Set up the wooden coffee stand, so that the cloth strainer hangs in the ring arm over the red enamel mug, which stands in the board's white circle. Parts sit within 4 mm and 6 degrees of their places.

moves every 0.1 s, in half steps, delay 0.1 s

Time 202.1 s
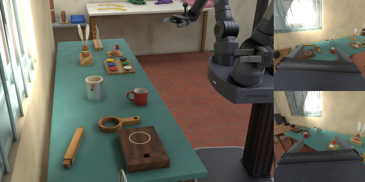C525 R553608718430507429428494569110e619539725 L596595529401507512513511598110e657527566

hold
B503499498
B512496492
R498500499 B525493483
B537489475
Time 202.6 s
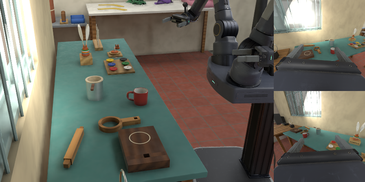C525 R552608720429507430429494570110e618539725 L592595530401507514515511598110e654527566

B547485468
B554482463
B559481460
B562480458
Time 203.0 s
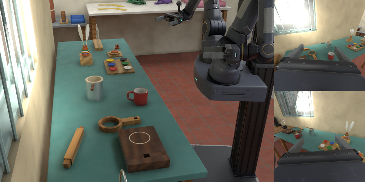C525 R540608735423507437437494577110e608539733 L561595542403507524524511596110e630527571

L498500499 B562480458
B558482461
B552483464
R503498499 B544486470
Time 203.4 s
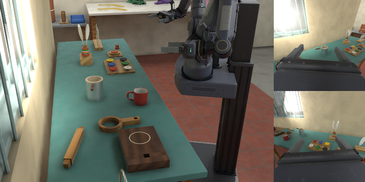C525 R528608755416507447446494584110e595539744 L525595561407507535536511593110e597527581

B535489476
B524493484
B511497492
hold
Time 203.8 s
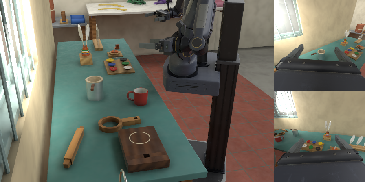C525 R523608766413507452452494587110e588539752 L508595572409507541542511590110e579527589

hold
hold
hold
hold
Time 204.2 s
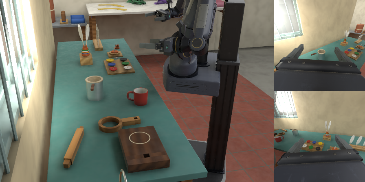C525 R524608765412507452452494587110e588539752 L509595572409507541542511590110e578527589

hold
hold
L494506494497502497500
L486514485489504494494
L475524474483506489500
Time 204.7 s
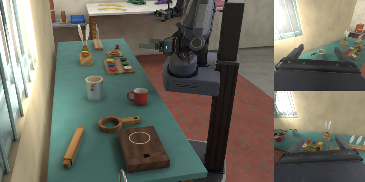C525 R523608765412507452452494587110e588539752 L508595572409508541542512590110e577527589

L466532464476508485489
L460538458473508482500
L459542455471508481495
L462540457471508481500
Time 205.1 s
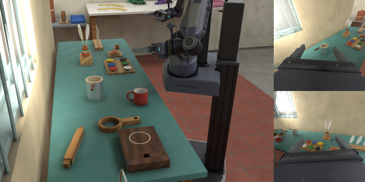C525 R523608765412507452452494587110e588539752 L501602565413524544549522585099e569526584

L462540457471510481495
L461540456471510481500
L459540454471508481495
L461540454469508480500
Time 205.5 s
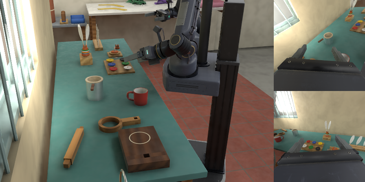C525 R523608765412507452452494587110e588539752 L493611556422545542559532575089e558526580

L463540455469508480495
L463538455470508483500
L464538453470510483495
L462538452471510481500
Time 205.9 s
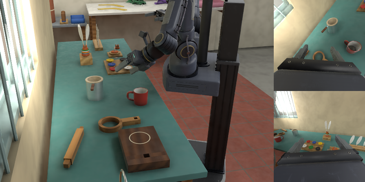C525 R523608765412507452452494587110e588539752 L485619546432564535568538563079e548528577

L462538452471508481495
L464536453471508481500
L464536453471510481495
L463536450468510482500
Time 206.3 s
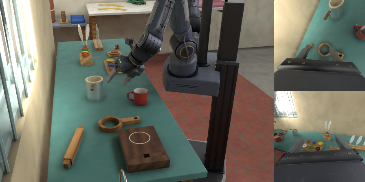C525 R523608765412507452452494587110e588539752 L477626537442578525576540551069e536530575

L463536450468508482495
L464536451471508481500
L464536451471510481496
L463534450469510480500
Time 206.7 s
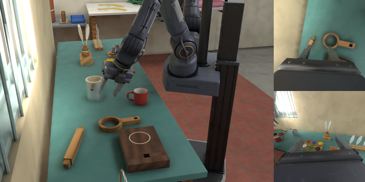C525 R523608765412507452452494587110e588539752 L468635526457590509586538534059e523535576

L463532450470508483500
L463532450470508483500
L465534449469510480500
L464532451469510480500
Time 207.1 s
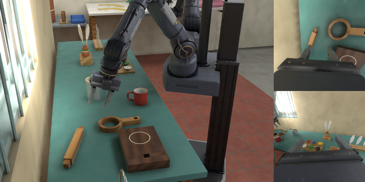C525 R523608765412507452452494587110e588539752 L461642516468595493592533522055e508543577

L464530451470510483500
L464530451470510483500
L464530451470508483500
L461530450469510480500
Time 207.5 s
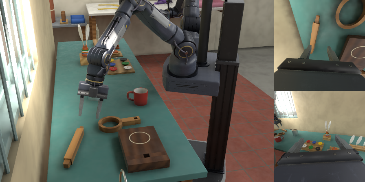C525 R523608765412507452452494587110e588539752 L451650505482594471598521507055e495554580

L463528450471510481500
L464528451472508484500
L468526454472508484500
L476518466479506488500
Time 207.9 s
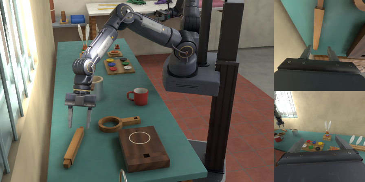C525 R523608765412507452452494587110e588539752 L443656494492588453600507497055e483571583

L484510479486504493500
L493504489
L499500496498502499500
L503498499e496506505
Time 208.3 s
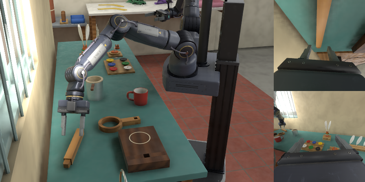C525 R523608765412507452452494587110e588539752 L438659489496582443600500493055e479581584

Le495508507
hold
hold
hold
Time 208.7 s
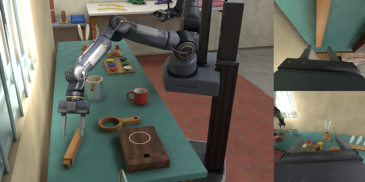C525 R523608765412507452452494587110e588539752 L439659489496582443600500493055e478582584

hold
L502498501
L504496501
hold
L503498499
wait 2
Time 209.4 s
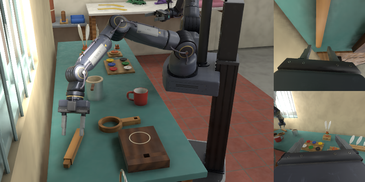C525 R523608765412507452452494587110e588539752 L439659489496582443600500493055e478581585

L501510498
L500524494500500500497
L498544489
L497556484
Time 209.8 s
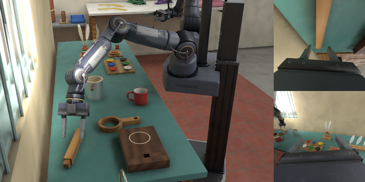C525 R523608765412507452452494587110e588539752 L438663488496582443600500493055e478583584

L497556484
L498546487
L499530491
L500514494500500500489
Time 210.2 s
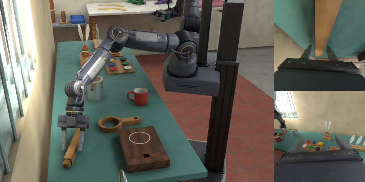C525 R523608765412507452452494587110e588539752 L438674485496582443600500493052e477592579

hold
hold
L502498501
L502498501499500502460
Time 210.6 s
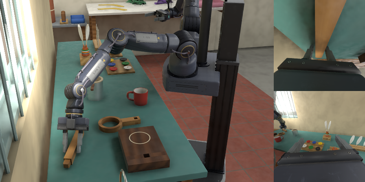C525 R523608765412507452452494587110e588539752 L438675484496582443600500493041e477594578

hold
hold
hold
L502494501
L502484501
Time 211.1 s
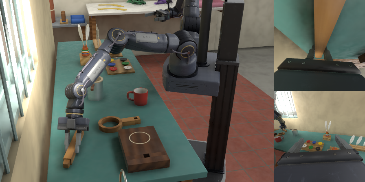C525 R523608765412507452452494587110e588539752 L438675484496582443600500493028e477594578

L502466501
L502448501
L502436501
L503432499
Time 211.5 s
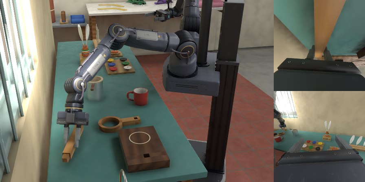C525 R523608765412507452452494587110e588539752 L438667484495582443600500493028e478590579

L502440501
L502458501
L502476501
hold
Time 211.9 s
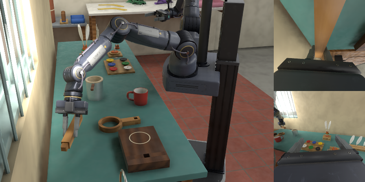C525 R523608765412507452452494587110e588539752 L438657484496582443600500493028e479582580

hold
hold
L504496499499504496500
L511492500501508490500
L518486498502516484500
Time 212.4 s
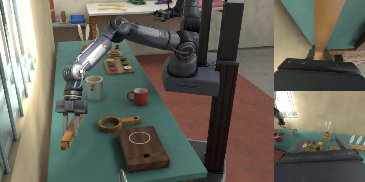C525 R523608765412507452452494587110e588539752 L438656484496582443600499492028e479582580

L525480496503522480500
L529478496502524475500
L529478496501524475500
L530482498501526473500
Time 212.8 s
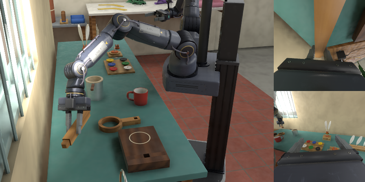C525 R523608765412507452452494587110e588539752 L442653484500583444596485477028e481578579

L531480496503526474500
L532482494503526474500
L532482494503526474500
L531484496501526475500
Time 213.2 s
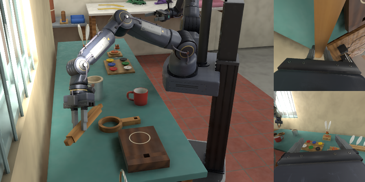C525 R523608765412507452452494587110e588539752 L448649483506583445585467459028e483574578

L531484496501526475500
L531484496502524475500
L532486494502524475500
L534486493501524475500
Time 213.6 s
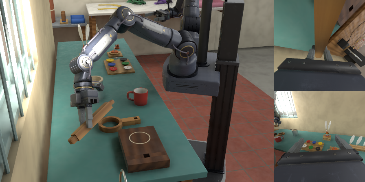C525 R523608765412507452452494587110e588539752 L455646482511582444568453444028e485570578

L534486495501526473500
L533486497503524474500
L534488495502524475500
L534490493502526475500
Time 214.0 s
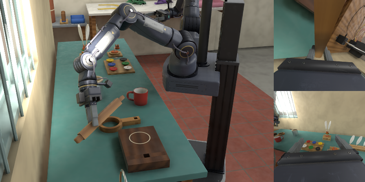C525 R523608765412507452452494587110e588539752 L461644481516581443546443432028e487567578

L534490493501526475500
L534490495501526473500
L532490494501526473500
L534490495502524475500e502492505
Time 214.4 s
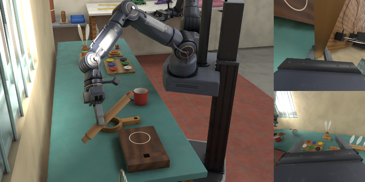C525 R523608765412507452452494587110e588539752 L467642479519578441525438426028e489564578

L534490493502524475500
L534492493501526473500
L536494494501526473500
L536494494501526473500
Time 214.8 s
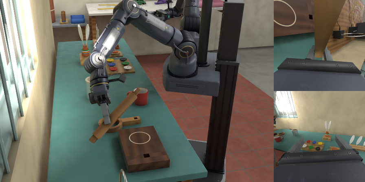C525 R523608765412507452452494587110e588539752 L474641478522575438498437423028e490562579

L536494494501526473500
L536494494501528473500
L534496493503526474500
L532498493502526475500
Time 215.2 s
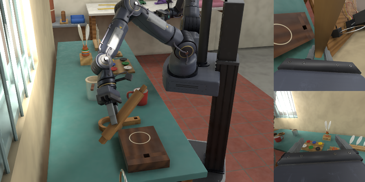C525 R523608765412507452452494587110e588539752 L482640476524570433466442426028e491559579

L532500493501526475500
L534498493501526473500
L534500495503524474500
L532500494502524475500
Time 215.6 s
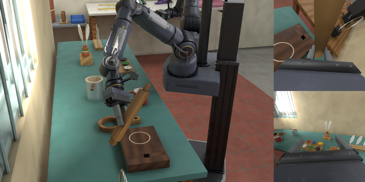C525 R523608765412507452452494587110e588539752 L489640475524567430442452434028e492558579

L532502494501526475500
L532504493501526475500
L532504494502524475500
L532506493502526475500
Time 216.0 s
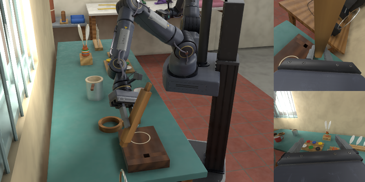C525 R523608765412507452452494587110e588539752 L495640474523563426425463445028e493558579

L532506494501526475500
L532508494501526473500
L530508494501526473500
L528510493502524475500
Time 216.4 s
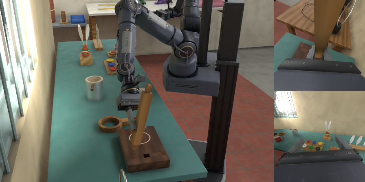C525 R523608765412507452452494587110e588539752 L502642472520560423409483462028e491560579

L527510495502522477500
L520506497502518484500
L513504498500510489500
L507500498499504496500
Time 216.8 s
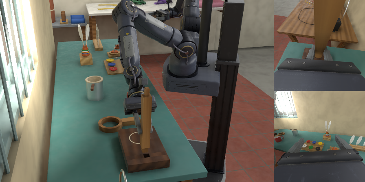C525 R523608765412507452452494587110e588539752 L507645471517558420403498478028e488564580

hold
L504498501500500500500
hold
L502500501
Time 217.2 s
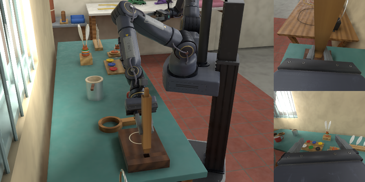C525 R523608765412507452452494587110e588539752 L507645471517557420402501480028e487566580

L503504499
L505510498
L505514498
L505516498
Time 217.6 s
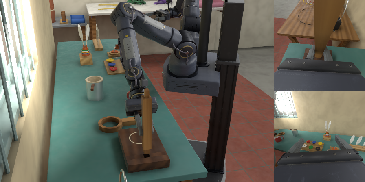C525 R523608765412507452452494587110e588539752 L508646471517557420402501480028e486567580

L504516499
L502512501
hold
L504504501
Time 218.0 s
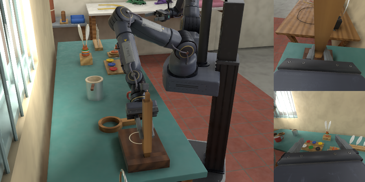C525 R523608765412507452452494587110e588539752 L508649470516557419402500480028e483572580

hold
hold
L504504501
L504512501
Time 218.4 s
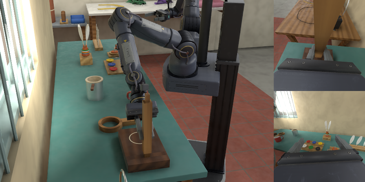C525 R523608765412507452452494587110e588539752 L508650470516557420402500480028e483572580

L504518501
L504522501
L504518501
L504512501
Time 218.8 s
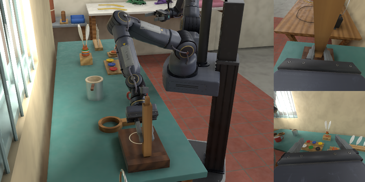C525 R523608765412507452452494587110e588539752 L508653470516557419402500480028e481576580

hold
hold
hold
L502498501500500500500
hold
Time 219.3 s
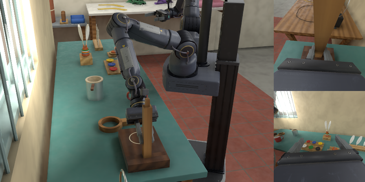C525 R523608765412507452452494587110e588539752 L508654470516557419402500480028e481578580

hold
hold
L503500499500500500517
hold
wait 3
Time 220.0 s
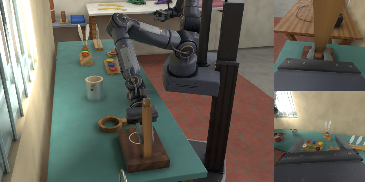C525 R523608765412507452452494587110e588539752 L508654470516557419402500480028e481578580

hold
L501496504
L500490513503500499500
L499478527503500499507
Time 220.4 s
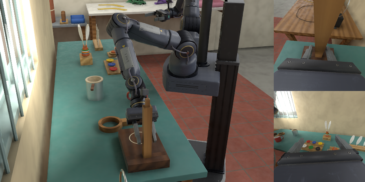C525 R523608765412507452452494587110e588539752 L508654470516557419402500480045e481578581

L495460543
L492454559499496502506
L491460571499490502500
L494476581501482503507
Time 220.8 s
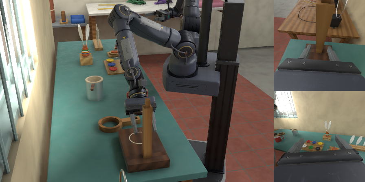C525 R523608765412507452452494587110e588539752 L506647479517558420402500479058e483569588

L497492590502474501500
L498504595502470501507
L496510599501468503500
L500510602503466503506
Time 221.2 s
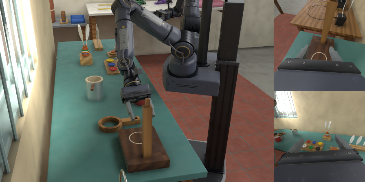C525 R523608765412507452452494587110e588539752 L505645498529558424407500463072e486560602

L500510602504464501500
L498510599504466501507
L498510601501466503500e508494543
L498510601501466503507e507498541
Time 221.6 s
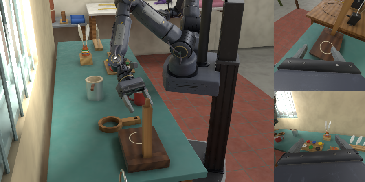C525 R523608765412507452452494587110e588539752 L505646517544560433417499444084e489555611

L497512603503466503500e509498535
L497512603503466503506e508496531
L495510602504466501500e507498528
L494510604504464501500e506500525
